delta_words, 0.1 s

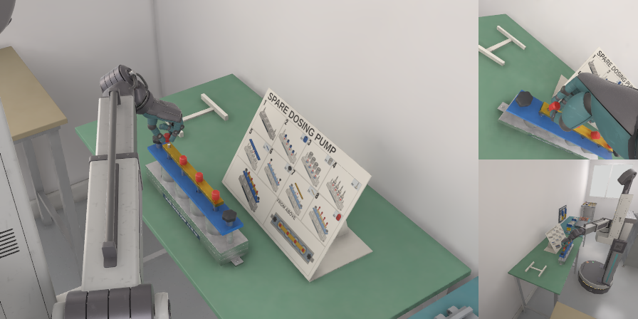R -198 1042 1397, 0 100 -2, 89 1 45, 8, tips 14 36 121, 24 61 123, 6 57 122, -8 28 64, -17 31 56. Base. Camera 1220, -1 63 78, 100 1 0

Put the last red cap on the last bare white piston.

R down 5 near 1 tipleft 1 close 8t503516493i497487496m500496499r500500499l501500501 B500500500
